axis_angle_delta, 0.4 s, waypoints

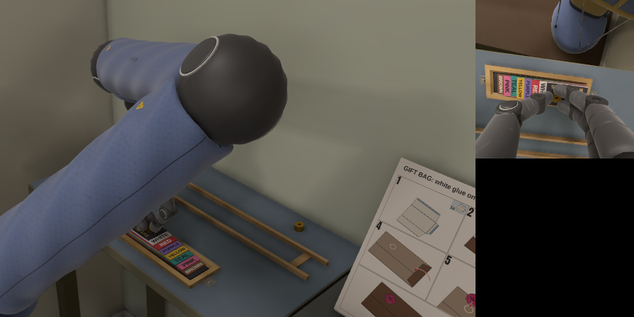R 491 -47 56, 0 -1 -100, -33 94 -1, 3, tips 0 -14 176, 15 7 177, -15 16 177. Base. Camera 90 -1007 775, 46 74 -48, 86 -51 4

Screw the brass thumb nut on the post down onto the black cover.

position: -0.2 0.2 -0.1; rotation: 0.01 -0.01 -1.00 45.5; gripper: 0.0; thumb: 0.0 0.4 -0.1; index: 0.0 0.1 0.1; middle: 0.0 -0.3 -0.2
base: 0.0 0.0 0.0
